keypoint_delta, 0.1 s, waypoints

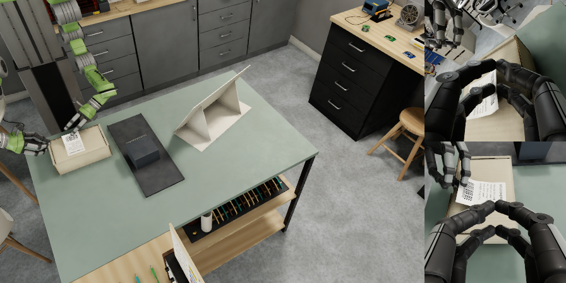R -703 1054 912, 68 62 39, 50 0 -87, 0, tips 19 -6 146, 18 7 146, -18 6 146, -18 -7 146. L -652 1100 1043, -62 37 -69, -33 68 66, 0, tips 18 7 146, 18 -6 146, -18 -6 146, -18 7 146. Base. Camera 2075, 1 75 67, 100 -1 0

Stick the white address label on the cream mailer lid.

R532499519485519492485519492t500502499i500495498m500497499r500503499 L499500500498502502501496496t500498499i500503499m500503498r500497498 B500500500
